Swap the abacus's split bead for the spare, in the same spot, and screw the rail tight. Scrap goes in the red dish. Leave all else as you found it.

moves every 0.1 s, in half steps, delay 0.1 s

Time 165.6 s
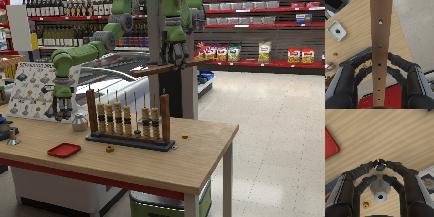C518 R379620619489599492441500581024t518480647i518520647m482514646r482485646e423547692 L505561575500600500559500419027t519522646i518478646m482478646r482522646e524523646

Li499533484m499531486r499469486 B516501513
Li499533484m499531486r499469486 B528501522
Li499533484m499531486r499469486 B537501528
Li499533484m499531486r499469486 B543502533
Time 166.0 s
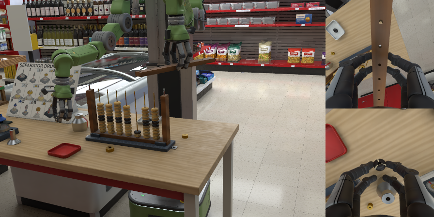C518 R381620610489599491439500579024t518480647i518520647m482514646r482485646e422547683 L509560571500600500561500421027t519522646i518478646m482478646r482522646e525523640

Li499533484m499531486r499469486 B544503534
Li499533484m499531486r499469486 B542503533
Li499533484m499531486r499469486 B536502529
Li499533484m499531486r499469486 B527501522
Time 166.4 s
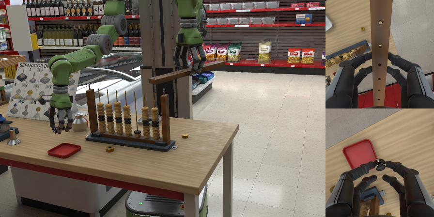C518 R389621579490599491431500573024t518480647i518520647m482514646r482485646e423547658 L519561552500600501569500427027t519522646i518478646m482478646r482522646e529523626

Li499533484m499531486r499469486 B515501513
Li499533484m499531486r499469486
Li499533484m499531486r499469486
R500496506499500499500
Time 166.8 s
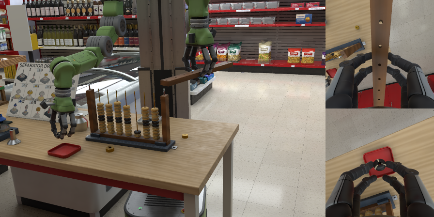C518 R394620568490599490428499569024t518480647i518520647m482514646r482485646e424548649 L526561547500600500572500431027t519522646i518478646m482478646r482522646e532523621

hold
R498502496
hold
hold
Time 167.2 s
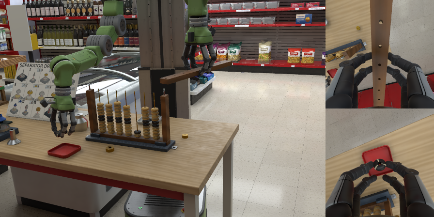C518 R394620569491599490428500569024t518480647i518520647m482514646r482485646e424547648 L526560548500600500572500431027t519522646i518478646m482478646r482522646e531523621

hold
hold
hold
R500496503
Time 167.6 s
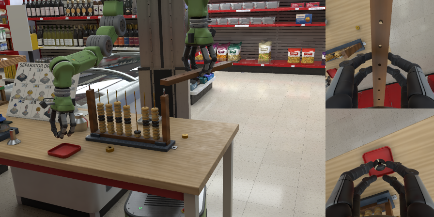C518 R394620569491599490428500569024t518480647i518520647m482514646r482485646e424547648 L526561547500600500572500430027t519522646i518478646m482478646r482522646e531523621

R500500500t501506498i499491497m500498499r500503499
R500514500i499491497
R500526500i499491497
R501518501t500506499i499491498r500501500
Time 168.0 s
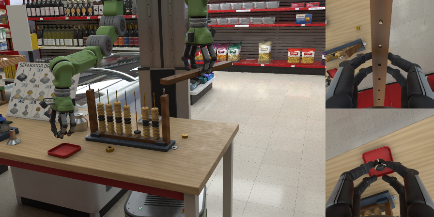C518 R393621569491599490428500569023t519481647i518520647m482513645r482487645e424548648 L526561548500600500572500431027t519522646i518478646m482478646r482522646e531523621

Ri499491498
hold
R500498503
R499502501
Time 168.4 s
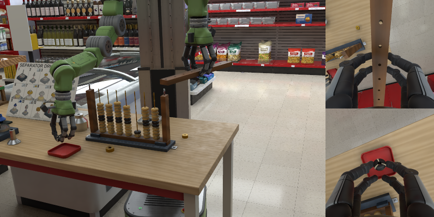C518 R394624569491599490428500569023t519481648i518520647m482512645r482488645e424548648 L526561548500600500572500431027t519522646i518478646m482478646r482522646e531523621

R497518497
R495536493
R495542493
R499536499
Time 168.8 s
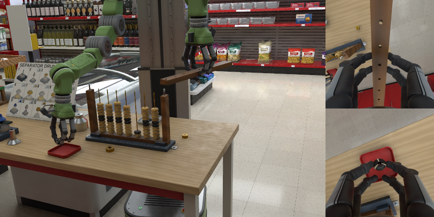C518 R393628568491599490428500569023t519481648i518520647m482512645r482488645e423548646 L526561548500600500572500431027t519522646i518478646m482478646r482522646e531523621

R500526503
R500518503t500504499i499493498
R500508503t500501499i500498499
Rt500499500i500501500m500501500r500499500
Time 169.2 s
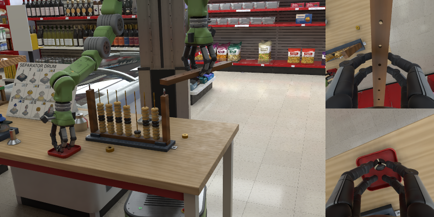C518 R392635567491599490428500569023t519481648i518520647m482512645r482488645e422548643 L526561548500600500572500431027t519522646i518478646m482478646r482522646e531523621

R501498501t500499500i500501500m500502500r500498500
Rt500498500i500502500m500503500r500497500
Rt500498500i500503500m500503500r500497500
Rt500495500i500505500m500507501r500493501
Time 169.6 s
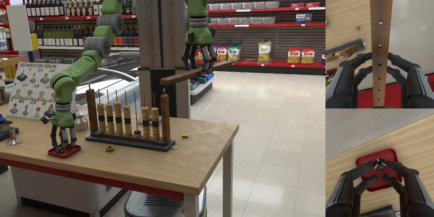C518 R393635567491599490428500569027t519479648i518522648m482514645r482486645e422549643 L526561548500600500572500431027t519522646i518478646m482478646r482522646e531523621

Rt500497499i500503499m500508501r500493501
Rt500499499i500501499m500507501r500493501
Rm500505501
Ri500499500r500497501
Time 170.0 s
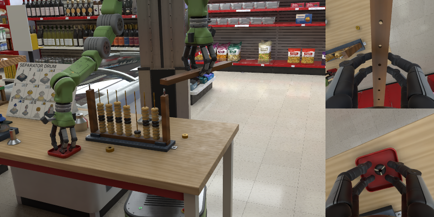C518 R393635567491599490428500569034t519475647i518525647m482521646r482479646e422549643 L526561548500600500572500431027t519522646i518478646m482478646r482522646e531523621

hold
hold
R500498503
hold
R502498504
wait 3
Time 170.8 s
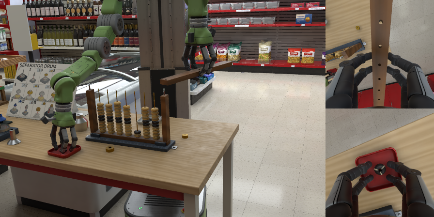C518 R393635567491599490428500569033t519475647i518524647m482523646r482476647e422549644 L526561548500600500572500431027t519522646i518478646m482478646r482522646e531523621

R501480501
R503454503500502500500
R515422508497510500500
R528398514493520499500
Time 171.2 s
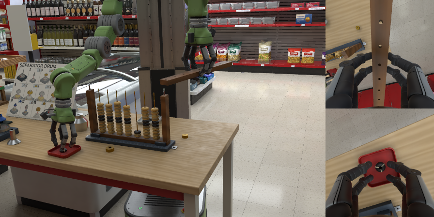C518 R393629567490599490429500570033t519475647i518524647m482523646r482476647e423549645 L526561548500600500572500431027t519522646i518478646m482478646r482522646e531523621

R542386522490530496500
R553384525488538495500
R558384525487544494500
R557386524485544492500
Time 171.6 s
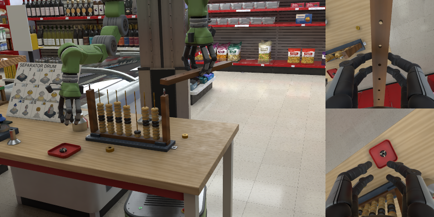C518 R402605571489598483447509585033t519476647i518524647m482523646r482476647e428549655 L526561548500600500572500431027t519522646i518478646m482478646r482522646e531523621

R557386524487544491500
R558386525487544491500
R562392526487544488500
R570400533486544485500
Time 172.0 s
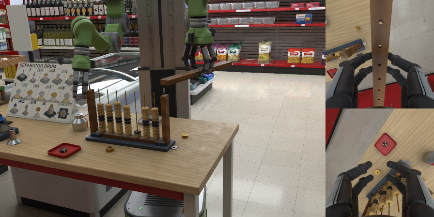C518 R414581576488596476477521595033t519476647i518524647m482523646r482476647e433546663 L526561548500600500572500431027t519522646i518478646m482478646r482522646e531523621

R583418539488546484500
R596438545490548481500
R605464550493546478500
R610486554494542476500
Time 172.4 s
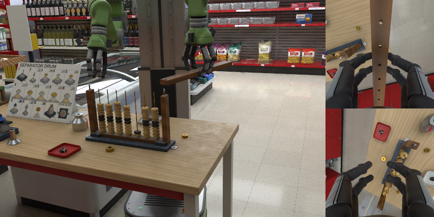C518 R433565584491595470513531594033t519476647i518524647m482523646r482476647e438544669 L526561548500600500572500431027t519522646i518478646m482478646r482522646e531523621

R608506553499542477500
R604524552503544476500
R595550547507546477500
R585574540510548480500
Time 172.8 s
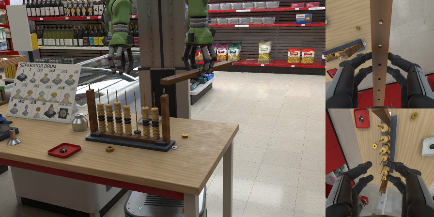C518 R455568595497596471546527584033t519476647i518524647m482523646r482476647e441547677 L526561548500600500572500431027t519522646i518478646m482478646r482522646e531523620

R568592531512546484500
R557604526513544485500
R553610525515544486500
R550612525516544488500
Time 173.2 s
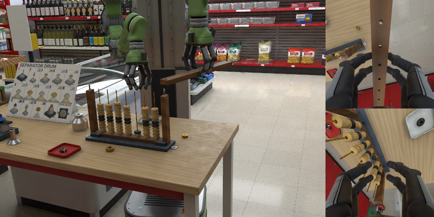C518 R469588601499598480574514565033t519476647i518524647m482523646r482476647e443557679 L526561548500600500572500431027t519522646i518478646m482478646r482522646e531523620

R548610527516542491500
R548608527515540492500
R541594523511536494500
R532574518510530495500
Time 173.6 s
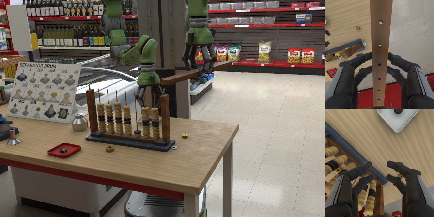C518 R480611607500600492591503541033t519476647i518524647m482523646r482476647e444564679 L526561548500600500572500431027t519522646i518478646m482478646r482522646e531523620

R519542512505518497500
R506514505
hold
hold
